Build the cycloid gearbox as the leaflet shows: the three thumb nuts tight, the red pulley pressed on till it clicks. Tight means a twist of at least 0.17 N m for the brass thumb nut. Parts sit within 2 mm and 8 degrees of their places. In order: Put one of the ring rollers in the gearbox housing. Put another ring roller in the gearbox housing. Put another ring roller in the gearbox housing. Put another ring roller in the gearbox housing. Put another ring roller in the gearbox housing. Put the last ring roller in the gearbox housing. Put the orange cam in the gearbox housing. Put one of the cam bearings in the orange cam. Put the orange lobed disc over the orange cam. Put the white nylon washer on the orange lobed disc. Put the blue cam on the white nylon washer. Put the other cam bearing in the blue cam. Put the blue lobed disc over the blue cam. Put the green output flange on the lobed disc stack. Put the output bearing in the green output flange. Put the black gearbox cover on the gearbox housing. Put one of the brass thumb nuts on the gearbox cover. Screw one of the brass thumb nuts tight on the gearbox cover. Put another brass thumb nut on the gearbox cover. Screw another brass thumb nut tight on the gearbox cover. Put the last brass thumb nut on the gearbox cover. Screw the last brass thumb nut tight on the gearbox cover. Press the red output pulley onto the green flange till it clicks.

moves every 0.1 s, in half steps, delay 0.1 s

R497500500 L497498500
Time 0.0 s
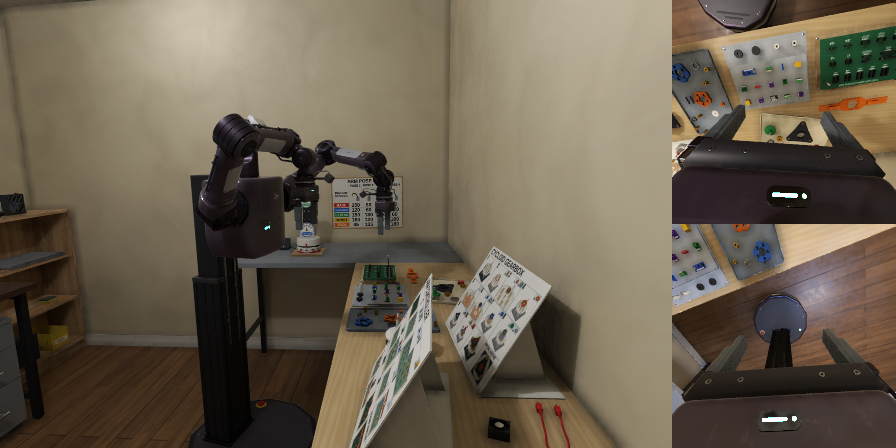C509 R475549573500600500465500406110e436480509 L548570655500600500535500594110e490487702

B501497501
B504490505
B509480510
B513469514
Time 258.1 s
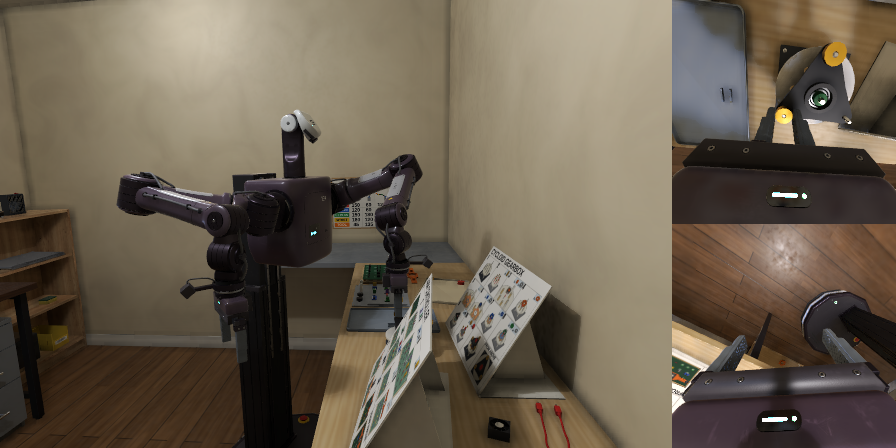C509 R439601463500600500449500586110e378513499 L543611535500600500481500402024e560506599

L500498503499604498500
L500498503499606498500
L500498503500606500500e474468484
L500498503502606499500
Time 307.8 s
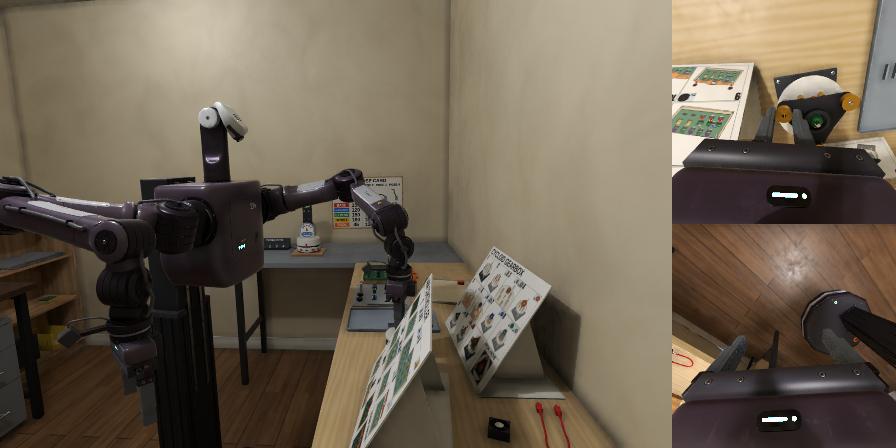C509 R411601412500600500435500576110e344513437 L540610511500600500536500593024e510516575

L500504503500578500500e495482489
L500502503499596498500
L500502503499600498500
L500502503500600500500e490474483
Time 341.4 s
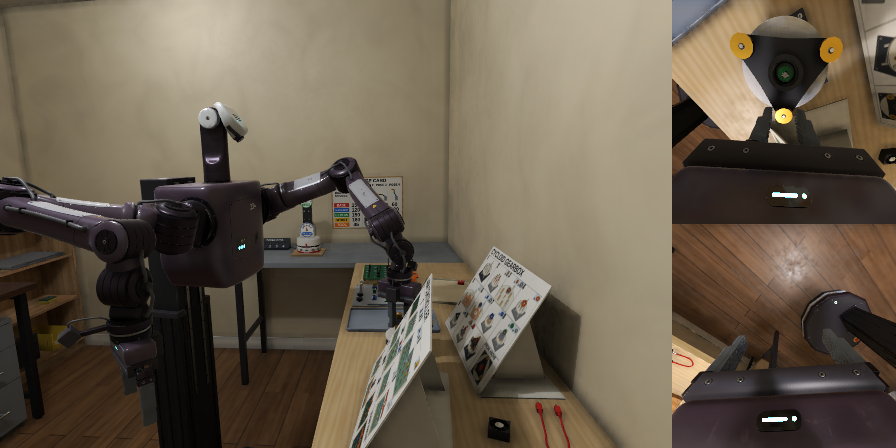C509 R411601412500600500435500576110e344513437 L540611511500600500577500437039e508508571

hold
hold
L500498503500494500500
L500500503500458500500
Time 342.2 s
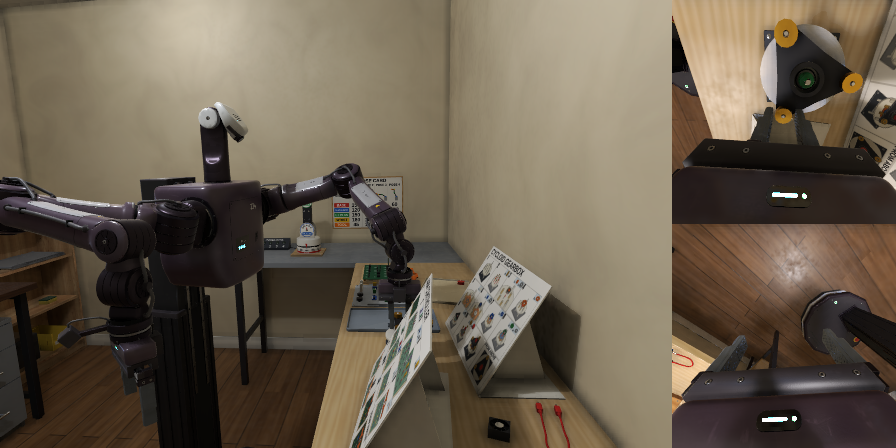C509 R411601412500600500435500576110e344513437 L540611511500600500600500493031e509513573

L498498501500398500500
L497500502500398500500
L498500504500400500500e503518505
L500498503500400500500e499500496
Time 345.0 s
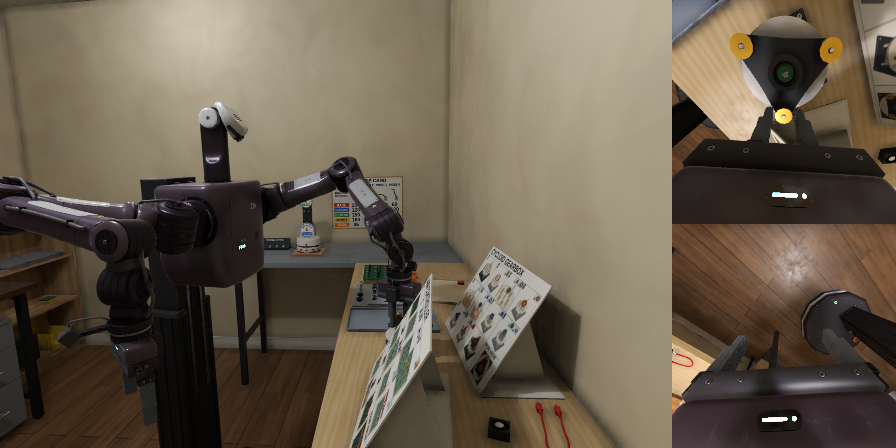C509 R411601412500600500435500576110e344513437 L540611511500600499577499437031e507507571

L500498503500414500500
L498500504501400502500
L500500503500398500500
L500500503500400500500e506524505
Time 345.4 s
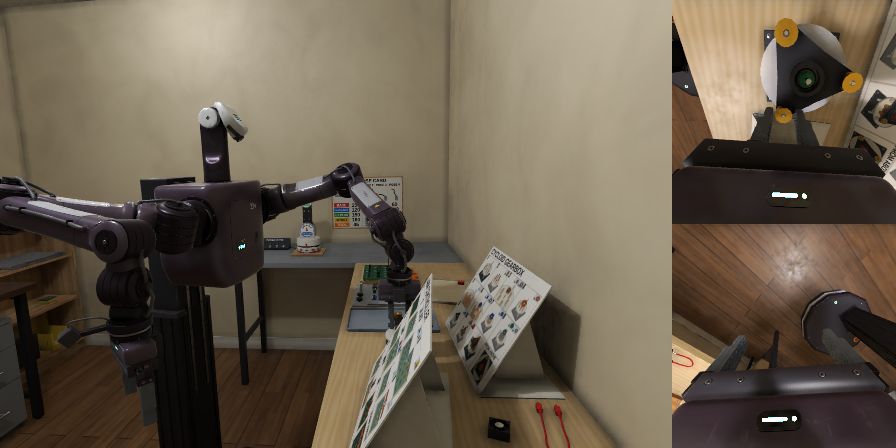C509 R411601412500600500435500576110e344513437 L540611511500600500600500493031e509512573

L498500504500400500500
L497498502500398500500
L498498501498398501500e505524504
L500500503498400501500e501506494
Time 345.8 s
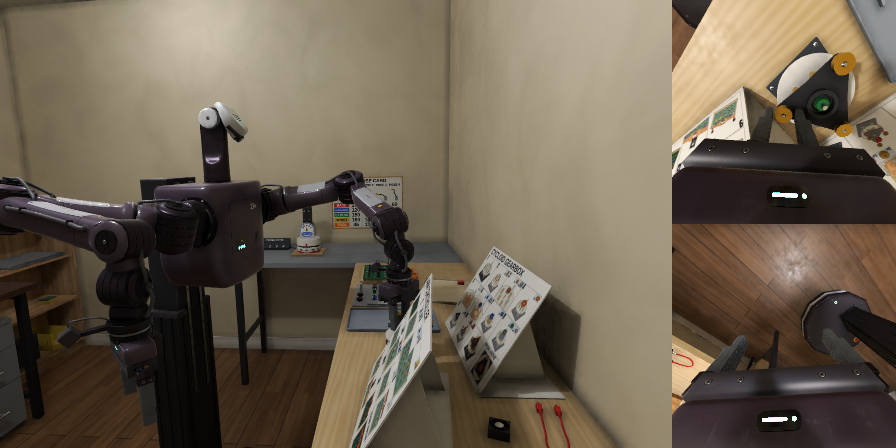C509 R411601412500600500435500576110e344513437 L540611511500600500576500565031e511518575

L500500503500408500469
L497498502500442500500
hold
hold
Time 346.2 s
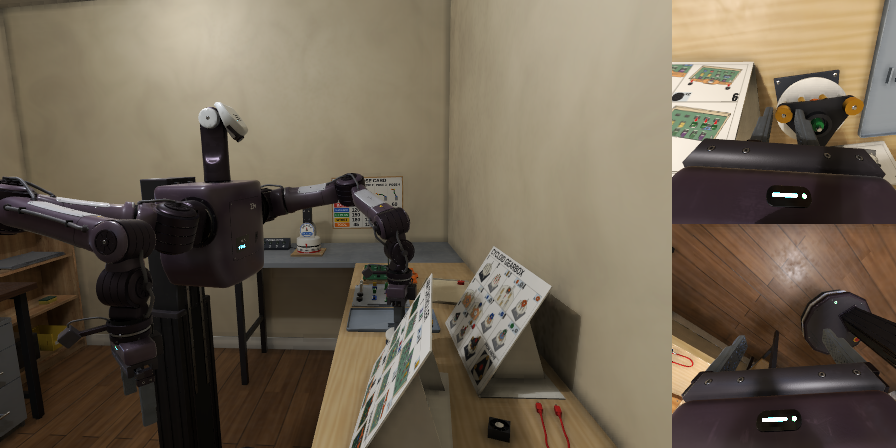C509 R411601412500600500435500576110e344513437 L540611511500600500531500595031e511520576

hold
hold
L500498503500506500500
L500498503500542500500e497488492
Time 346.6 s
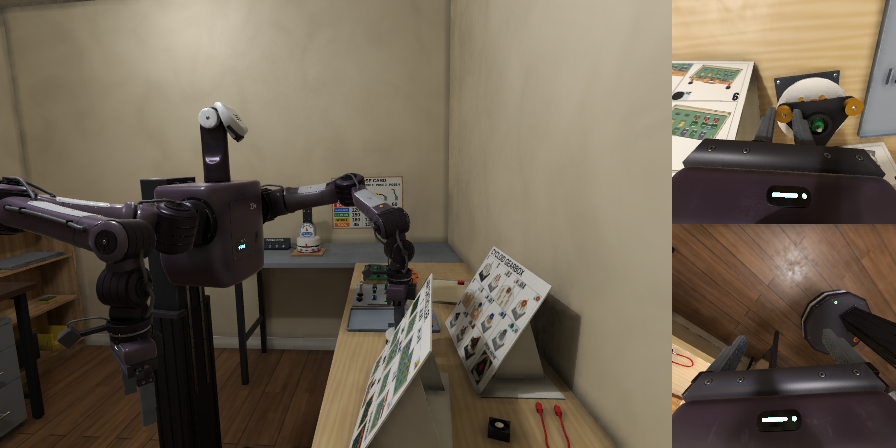C509 R411601412500600500435500576110e344513437 L540611511500600500532500595024e511520576

L500498503500582500500
L500498503499598498500e494474487
L500498503499602498500
L500498503500602500500
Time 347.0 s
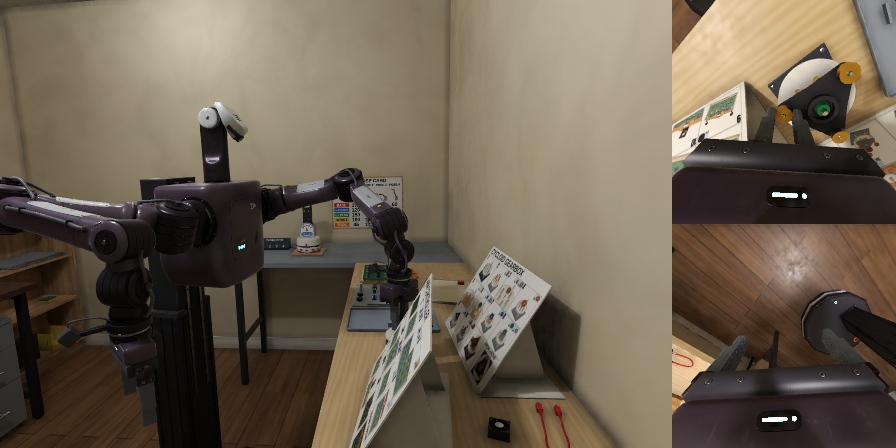C509 R411601412500600500435500576110e344513437 L540612511500600499586501552024e510515574

L500498503502600499500e490474483
L500498503500600497500
L500498503499602498515
L500498503499602498507e495486489
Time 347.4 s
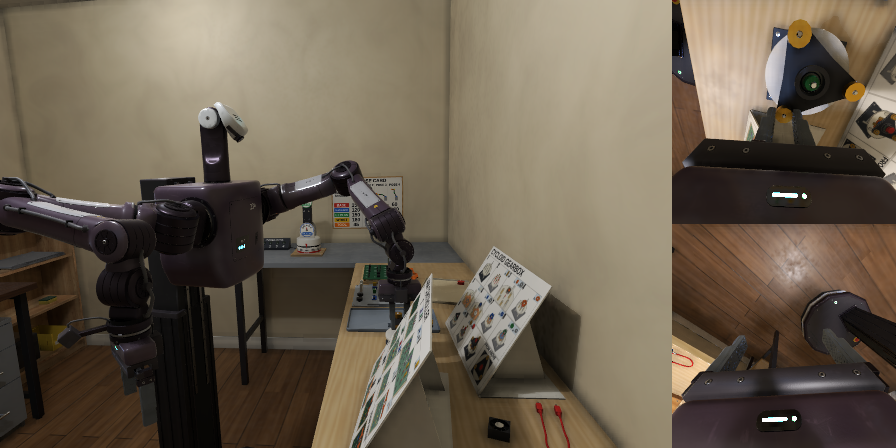C509 R411601412500600500435500576110e344513437 L540612511500600500599500487024e508510572

L500498503500594497500e497494492
L500498503502558499500
hold
hold
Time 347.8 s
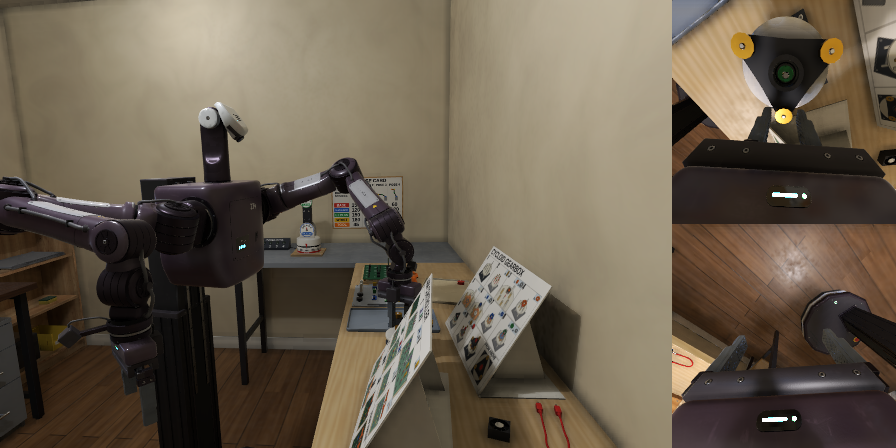C509 R411601412500600500435500576110e344513437 L540611511500600500578500437031e508508571

hold
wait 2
L498500501499462498500
L498500501499424498500
L498500504498410501500
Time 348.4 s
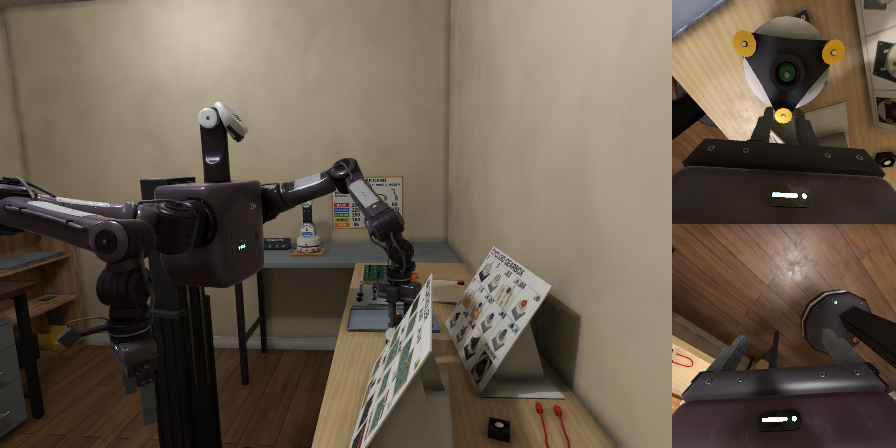C509 R411601412500600500435500576110e344513437 L540611511501600500585500447031e508509571

L498498504498408501500
L500498503500410500500e507524503
L500500503500410500500
L497500502500408500500
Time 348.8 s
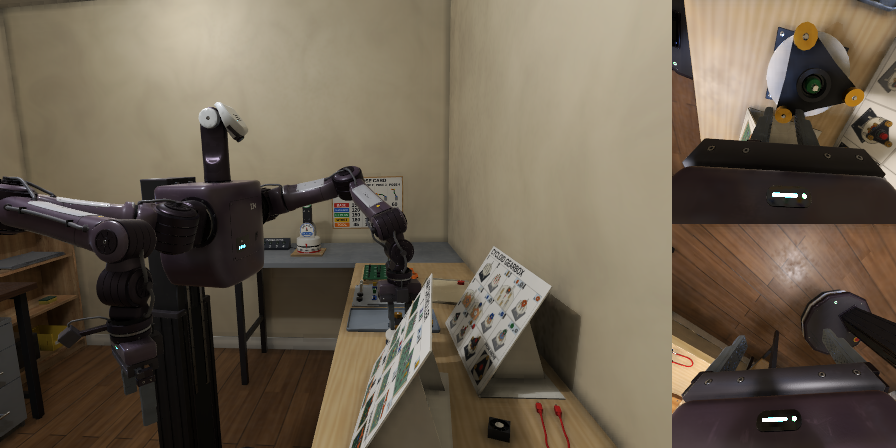C509 R411601412500600500435500576110e344513437 L540611511500600500599500513031e510515574

L497498502500416500469e503518500
L500498503498448501500
L500498503498482501500
hold
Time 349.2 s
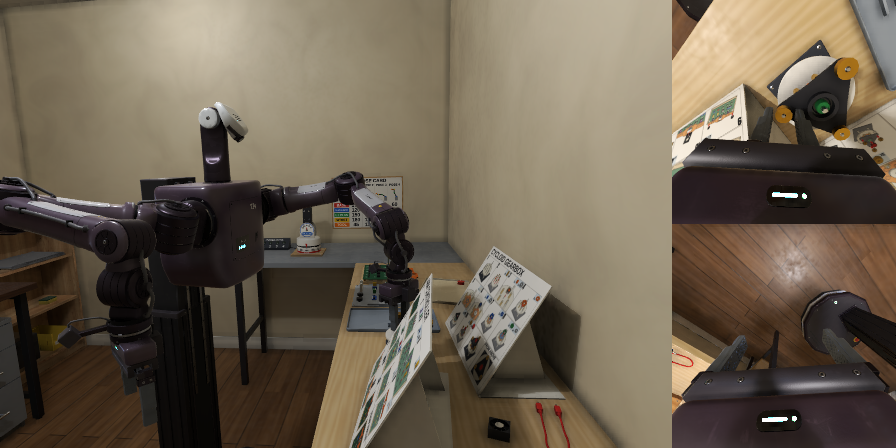C509 R411601412500600500435500576110e344513437 L540611511500600500576500565026e511519576

L500500503500506500500
L500500503500540500500
L500500503502574499500
L500500503502588499500e494476487
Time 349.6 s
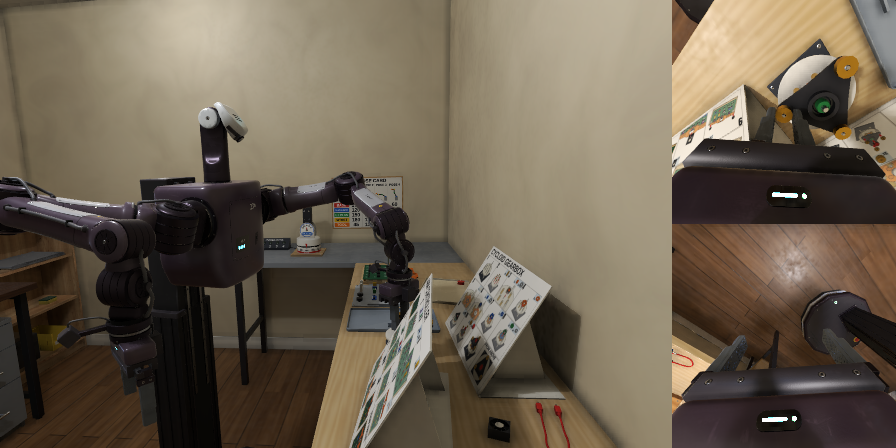C509 R411601412500600500435500576110e344513437 L540612511500600499583501555024e511518575

L500500503500592500500
L500498503499592498500
L500498503499590498514e492476489
L500498503500590497507
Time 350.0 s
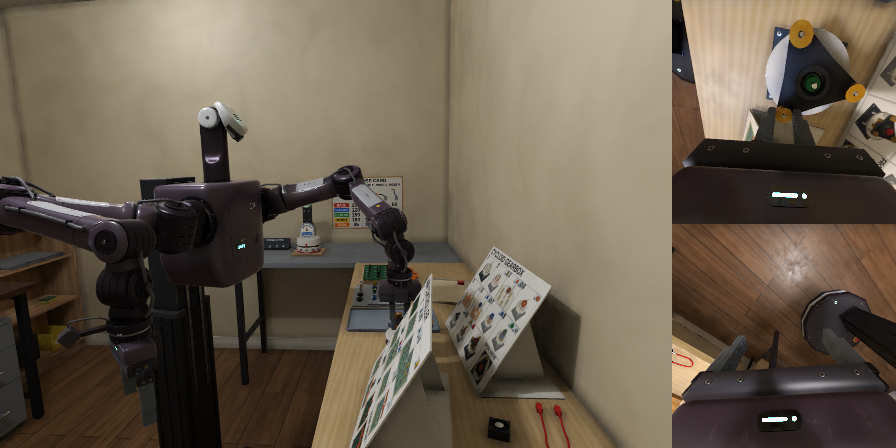C509 R411601412500600500435500576110e344513437 L540612511500600499599500490024e510514574

L500498503500586497500
L500498503500552500500
L500498503500518500500
hold
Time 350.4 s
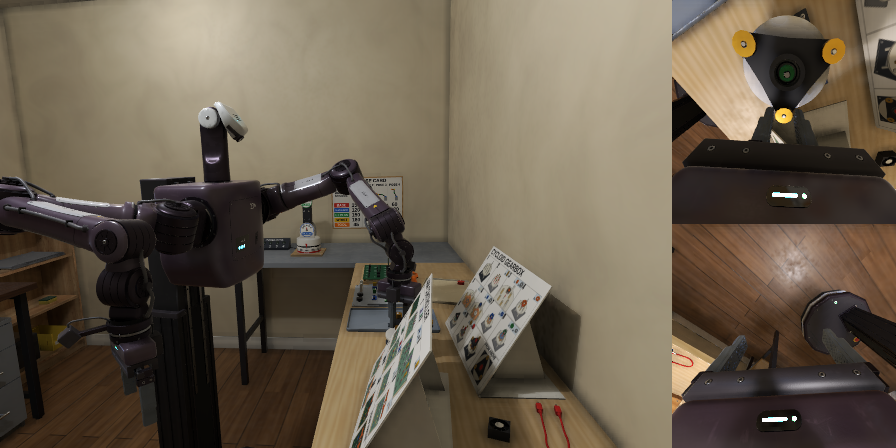C509 R411601412500600500435500576110e344513437 L540612511500600500578500438031e508509572

hold
hold
hold
L498500501500452500500
L498500501500402500500e508524504
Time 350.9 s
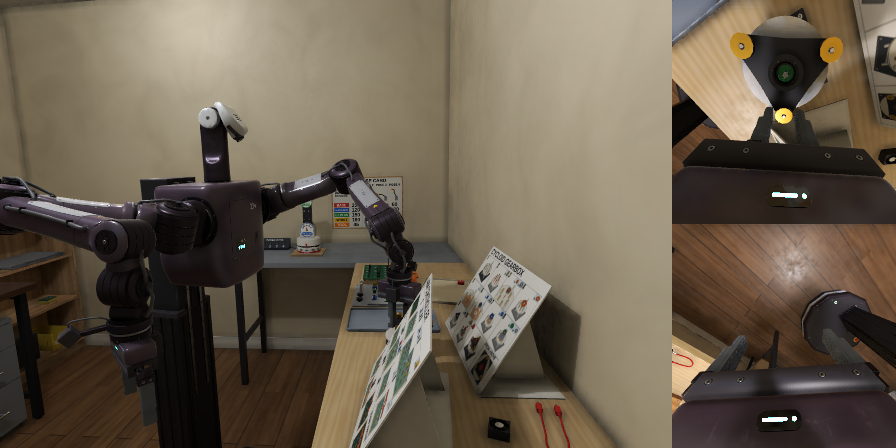C509 R411601412500600500435500576110e344513437 L540611511500600500578500437031e508509572

L501500504500386500500
L500498503500386500500
L497500502500386500500e507530507
L498498504500386500500
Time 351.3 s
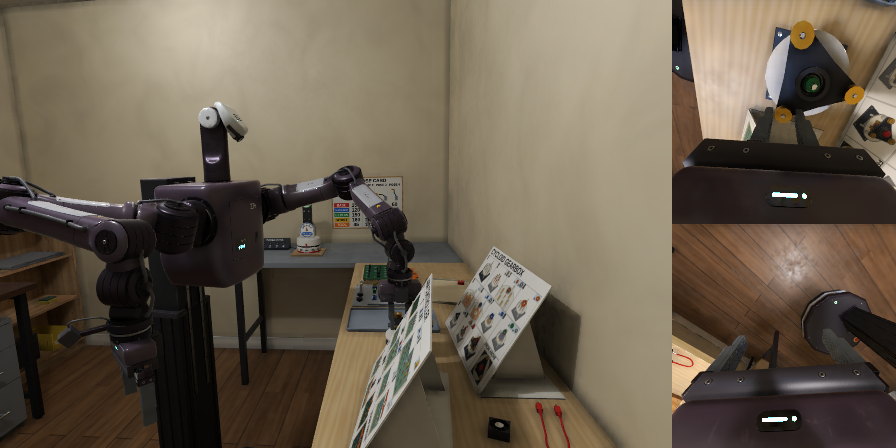C509 R411601412500600500435500576110e344513437 L540612511500600500599500512031e510515574

L500498503500386500500e504520502
L500500503500394500469e500506497
L497500502500434500500
L497498502500478500500
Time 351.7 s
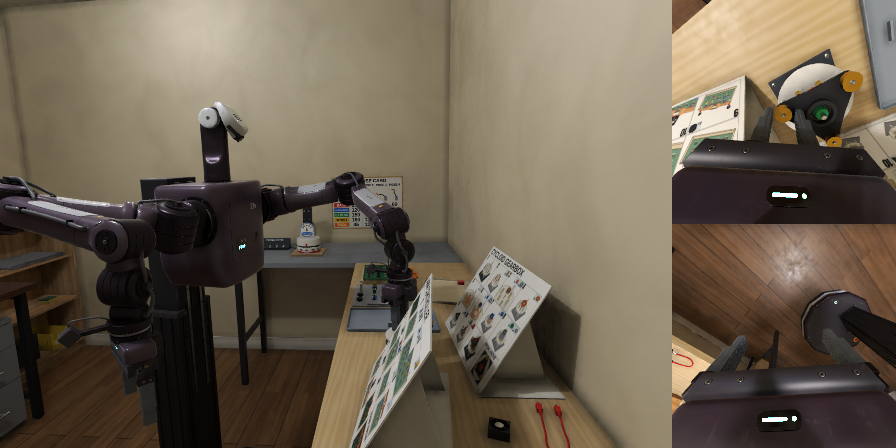C509 R411601412500600500435500576110e344513437 L540612511500600500557500582031e511519575

hold
hold
hold
L500498503500508500500
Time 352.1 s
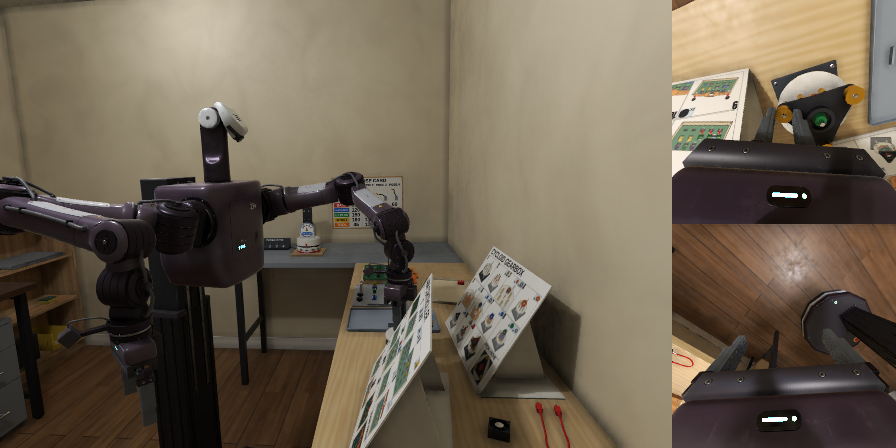C509 R411601412500600500435500576110e344513437 L540612511500600500548500588024e511519575

L500498503500548500500
L500498503500592500500e494476492
L498498504500612500500
L498498504499616498500
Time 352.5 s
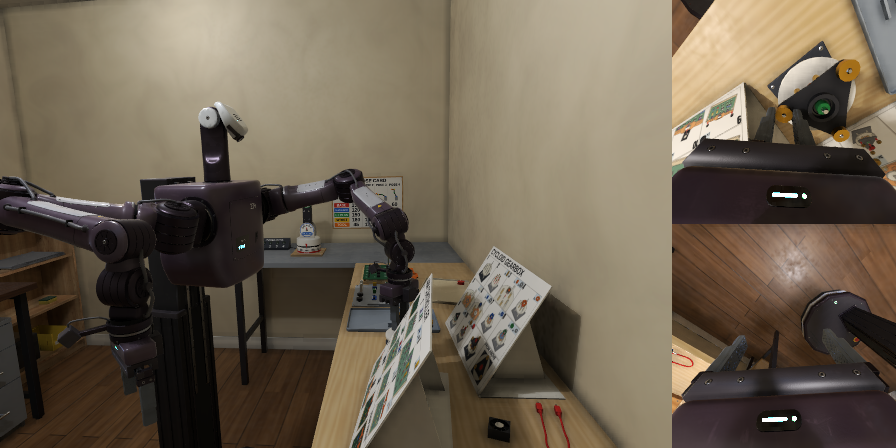C509 R411601412500600500435500576110e344513437 L540612511500600500582500557025e510517574

L500498503499616498500e488466484
L500498503500614500514
L500498503502616499506
L500498500499608498500e496490491
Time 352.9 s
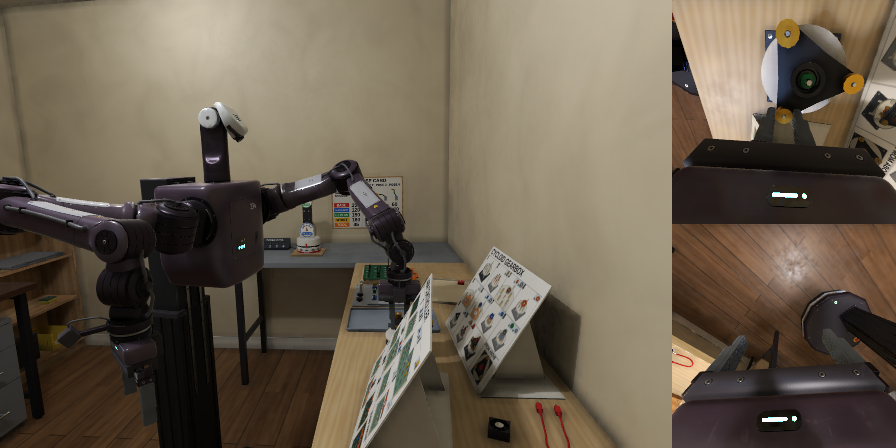C509 R411601412500600500435500576110e344513437 L540612511499600500596500473025e508510572

L498498501499568498500
hold
hold
L498498501500500500500
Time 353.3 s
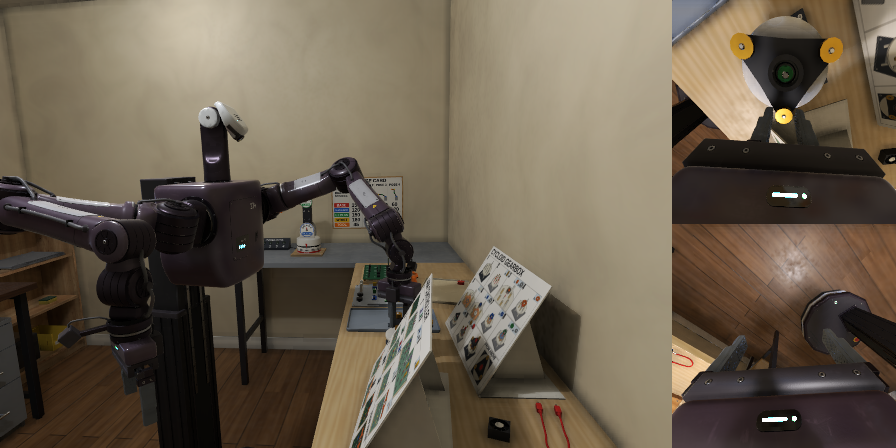C509 R411601412500600500435500576110e344513437 L540612511500600500578500437031e508508571

hold
hold
hold
L500500503500456500500
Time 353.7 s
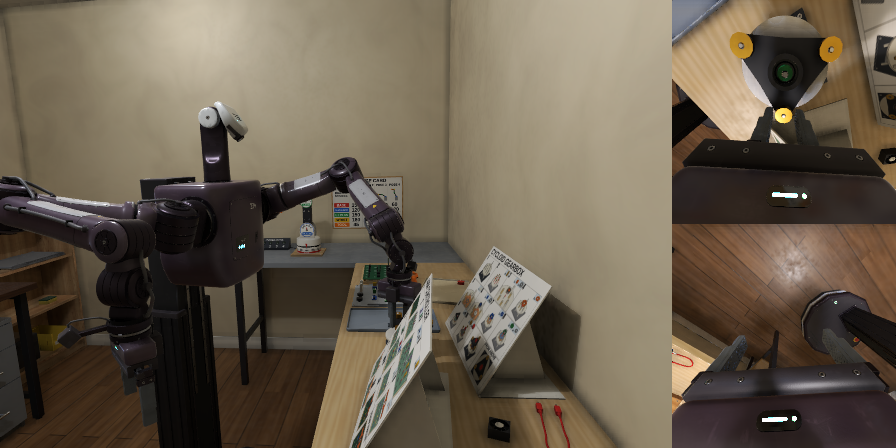C509 R411601412500600500435500576110e344513437 L540611511500600500577500437031e508508571

L500500503500412500500
L498500504500400500500
L498498504500400500500e507526507
L498498501498398501500
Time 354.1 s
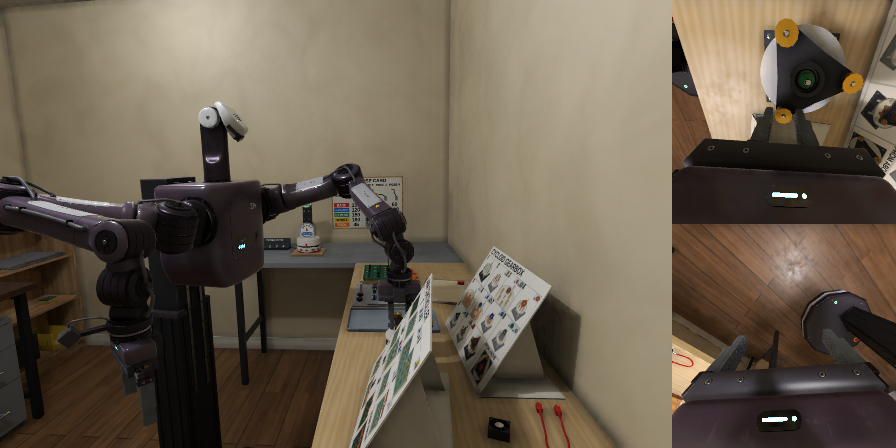C509 R411601412500600500435500576110e344513437 L540612511500600500600500493031e509513573

L498498501498398501500
L500500503500398500500e505522504
L500500503500406500469e502510499
L498498501500442500500
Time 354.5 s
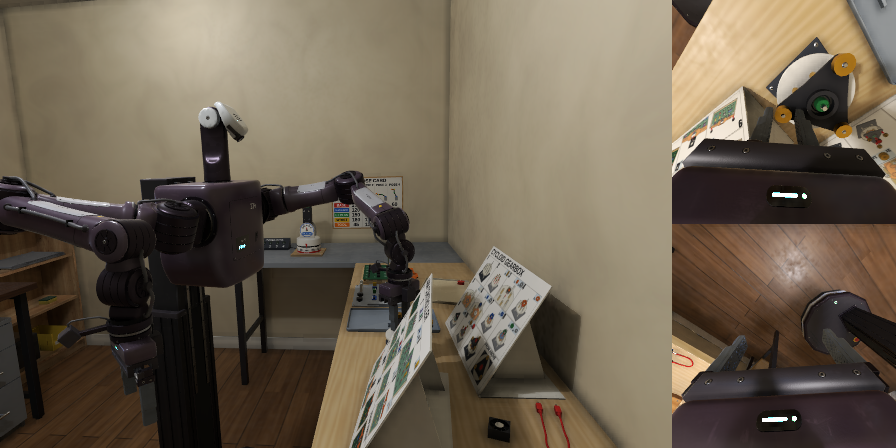C509 R411600412500600500435500576110e344513437 L540612511500600500576500565031e511518575

L497498502500480500500
hold
hold
hold
L498500504500508500500
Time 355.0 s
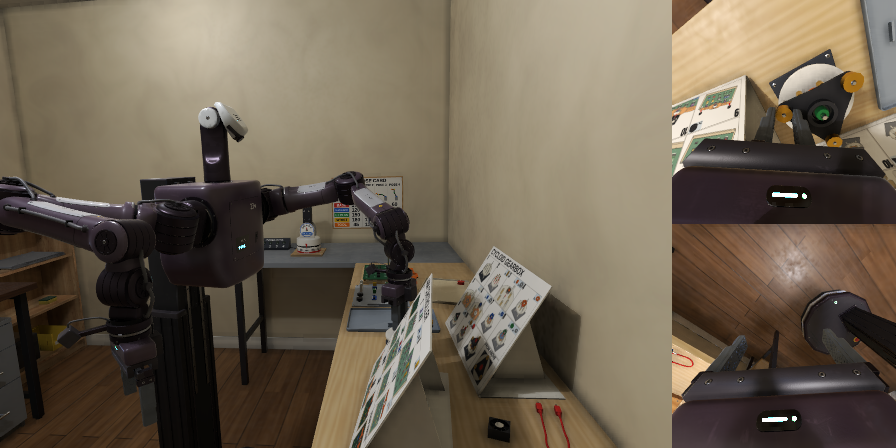C509 R411601412500600500435500576110e344513437 L540611511500600500564500577024e511519575

L498500504500540500500
L500500503500576500500
L500498503500592500500e492474486
L500498503500596497500
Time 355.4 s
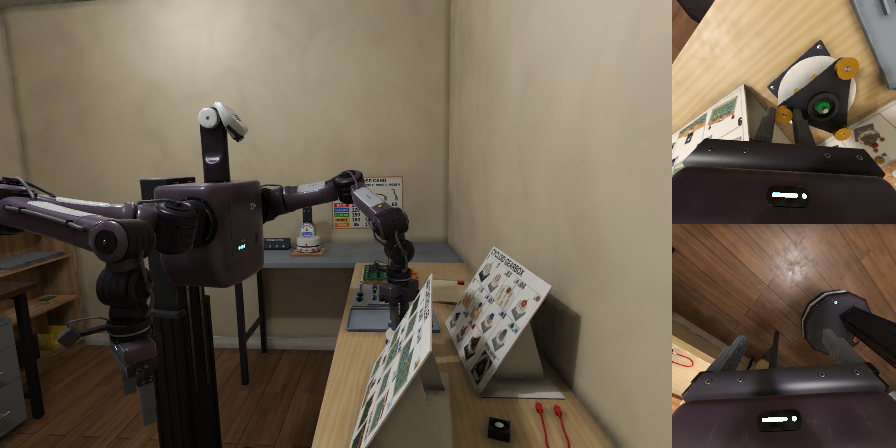C509 R411601412500600500435500576110e344513437 L540612511500600499583501555025e511517575

L500498503500596497500
L500498503500588500500
L500498503500556500500
hold
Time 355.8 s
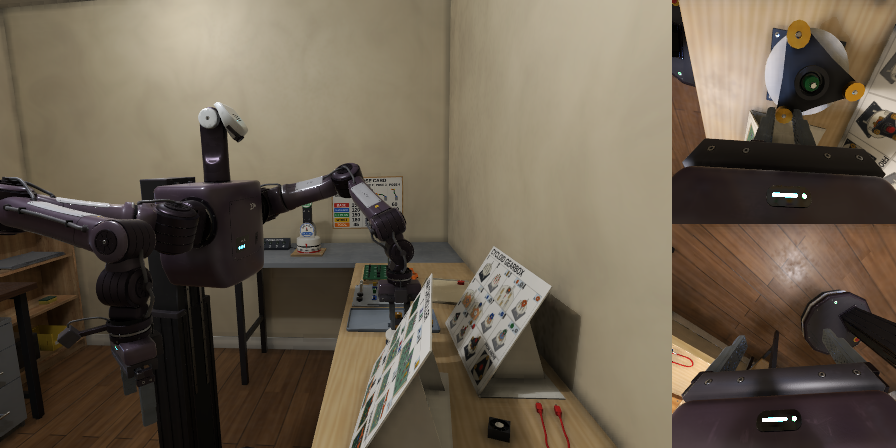C509 R411601412500600500435500576110e344513437 L540612511500600500599500488024e509512573

hold
hold
L498498501499502498515
L498498501499502498507
hold
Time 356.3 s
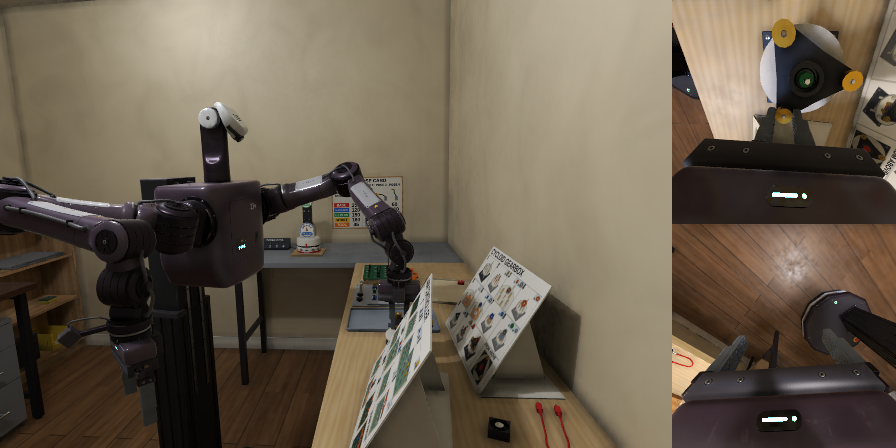C509 R411601412500600500435500576110e344513437 L540612511500600500598500480024e509511573

hold
L500498503500500500500
hold
hold
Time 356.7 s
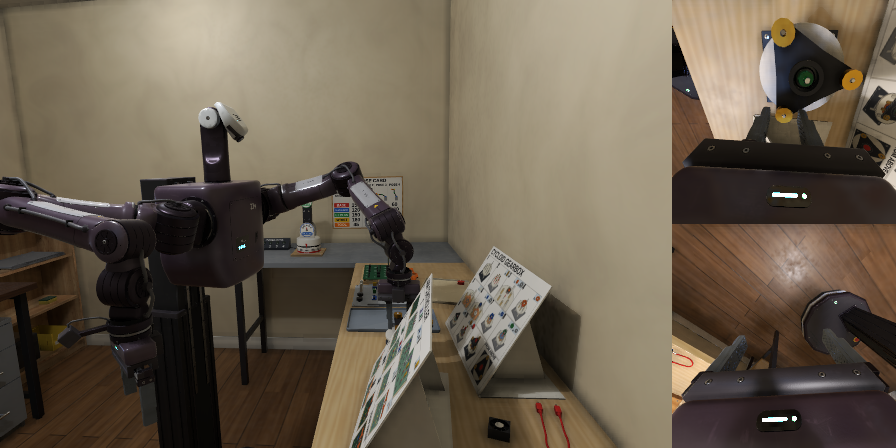C509 R411601412500600500435500576110e344513437 L540611511500600500598500479032e509511573

hold
L498500501500484500500
L498500501500454500500e502508499
L500498503500436500500
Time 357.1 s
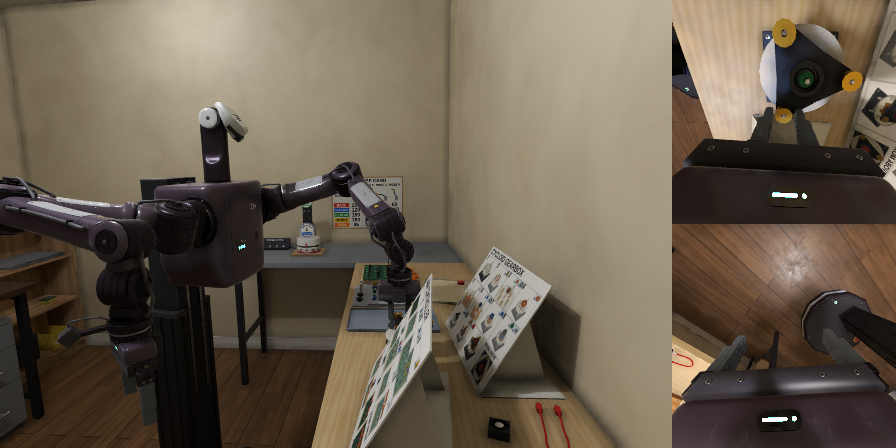C509 R411601412500600500435500576110e344513437 L540612511500600500599500484031e509512573

L498498504500430500500
L497500502498444501469
L500500503498474501500
L500498503500494500500
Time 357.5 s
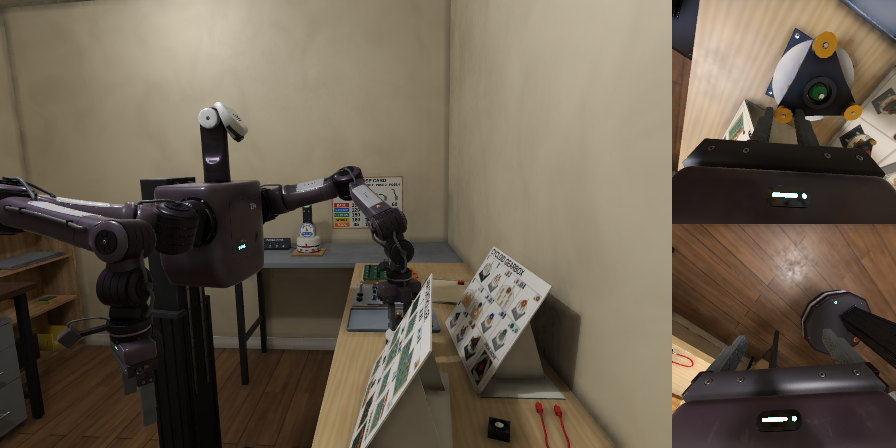C509 R411601412500600500435500576110e344513437 L540612511500600500595500531031e510515574

hold
hold
hold
hold
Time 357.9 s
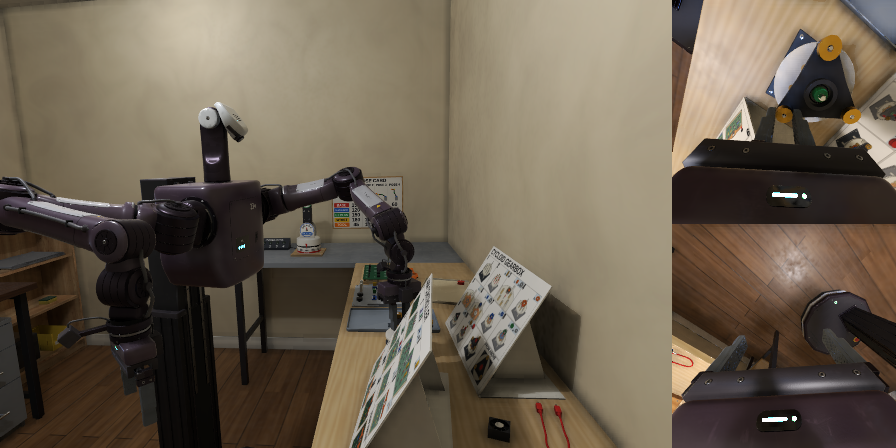C509 R411601412500600500435500576110e344513437 L540612511500600500594500534024e510515574

hold
L500498503500524500500
L500498503500566500500e494480487
L500500503499594498500
L500498503499604498500
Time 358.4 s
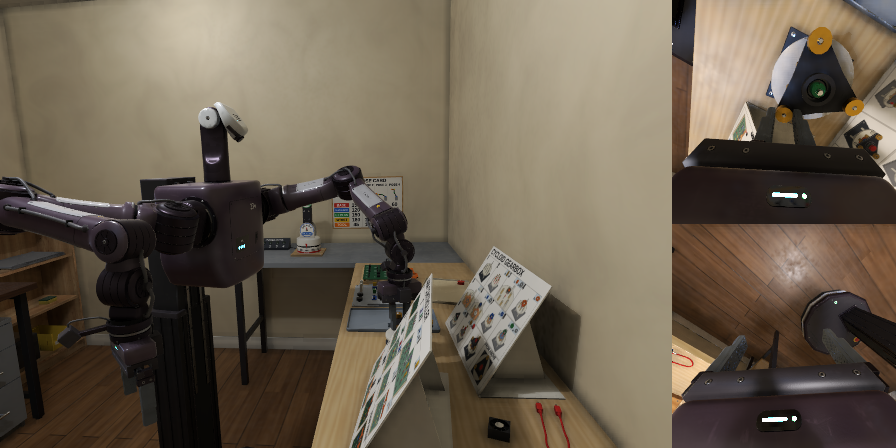C509 R411601412500600500435500576110e344513437 L540612511499600500599501512025e509513573

L501498504502582499500
L500498503502540499500
L500498503499510498500
hold
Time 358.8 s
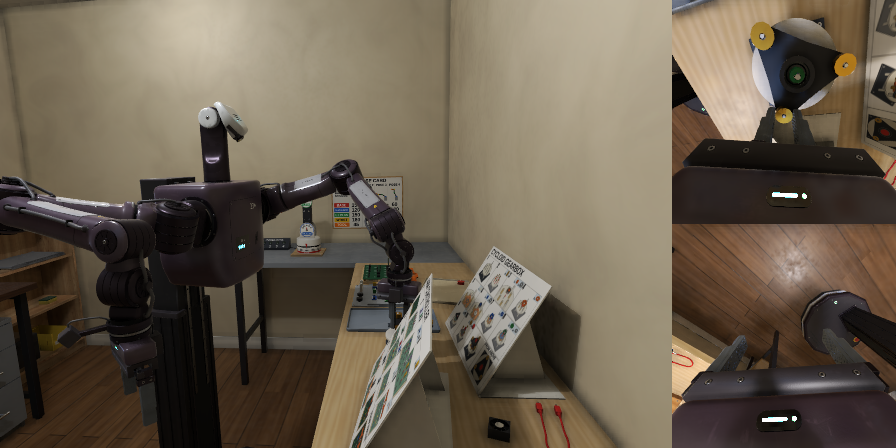C509 R411601412500600500435500576110e344513437 L540612511500600500590500457024e508510571

hold
L500498503500500500515
L500498503500500500507
hold
hold
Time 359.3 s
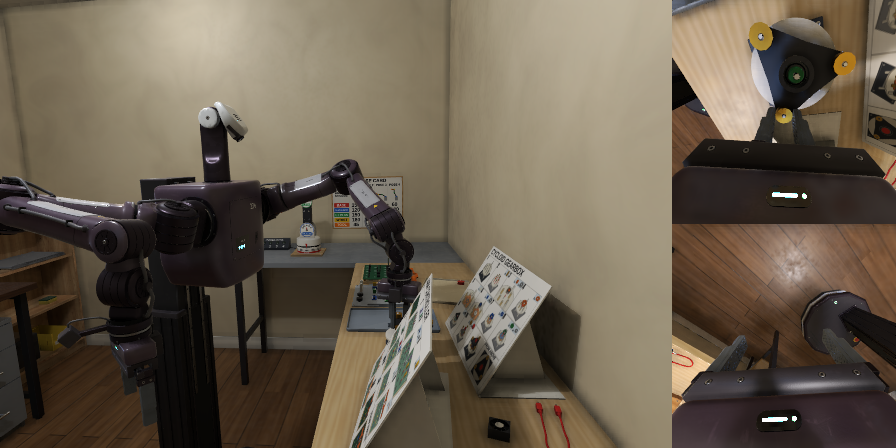C509 R411601412500600500435500576110e344513437 L540612511500600500590500456024e508509572

hold
hold
L498500501500474500500e500504497
L498500501500426500500
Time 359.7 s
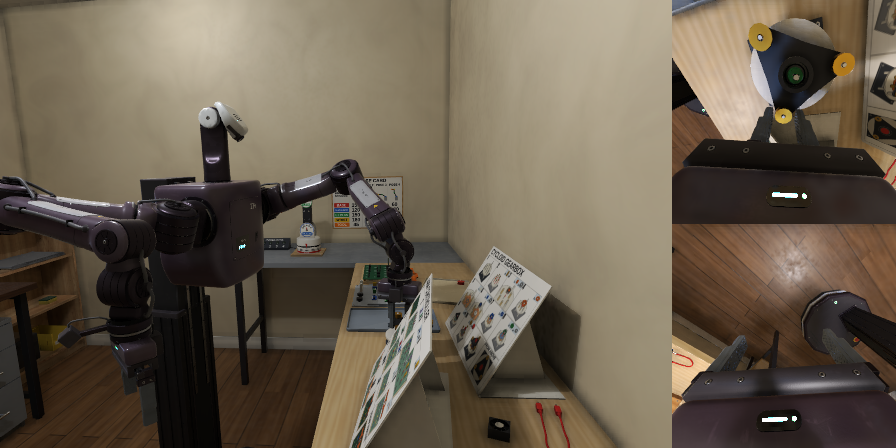C509 R411601412500600500435500576110e344513437 L540611511500600500590500457031e508509572

L498500501500396500500
L498500504500388500500e509528509
L498498504500386500500
L498498501500386500500
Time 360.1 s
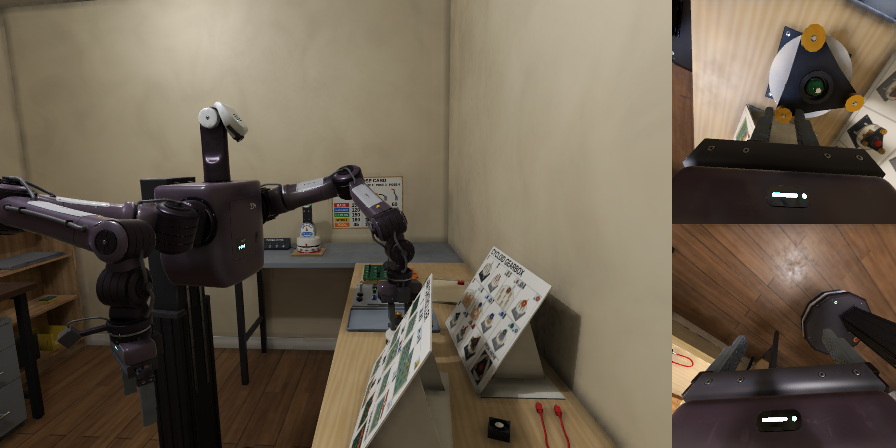C509 R411601412500600500435500576110e344513437 L540612511500600500597500524031e510514574

L498500501500412500469
L498500504500458500500
hold
hold
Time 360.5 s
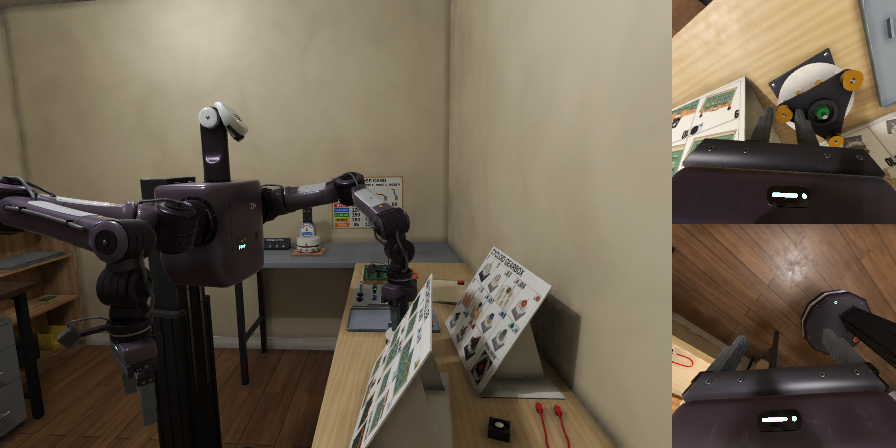C509 R411601412500600500435500576110e344513437 L540612511500600500565500576031e511519575

L498498501
hold
L500498503499522498500e497488492
L500498503499564498500
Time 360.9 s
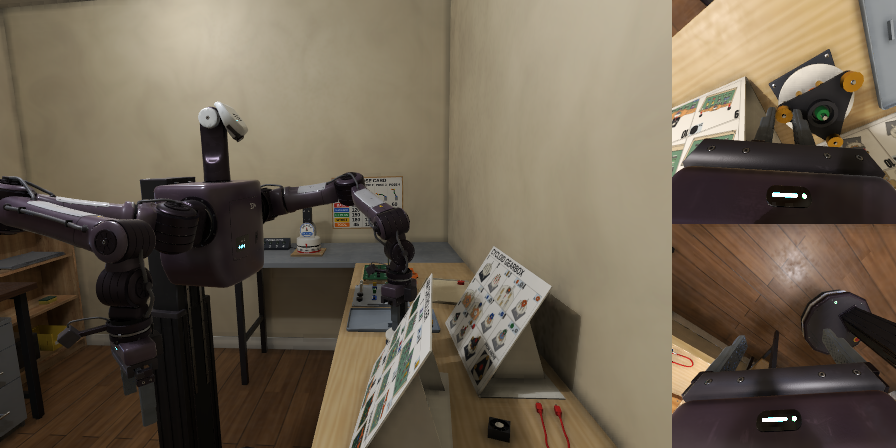C509 R411601412500600500435500576110e344513437 L540612511500600500565500576024e511519575

L500498503500592500500
L500498503500602500500
L500498503500604500500e491472484
L500498503502602499500
